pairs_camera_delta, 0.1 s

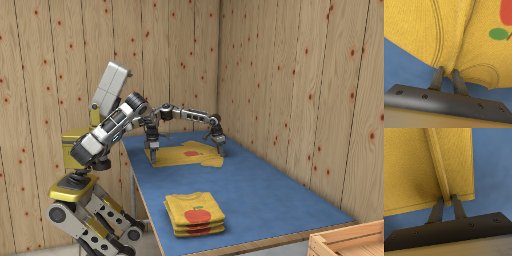R -210 177 1693, 0 97 25, 31 24 -92, 23. L 166 149 1810, 19 93 31, -31 -24 92, 24. Base. Camera 611, 1 -97 -25

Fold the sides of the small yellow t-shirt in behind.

R: position x=+0 y=+2 z=+0 grip=-6 | L: position x=+0 y=+2 z=+1 rotation rx=+0.0 ry=+0.0 rz=+0.1 grip=-7 | base forward=+0 left=+0 turn_left=+0.0
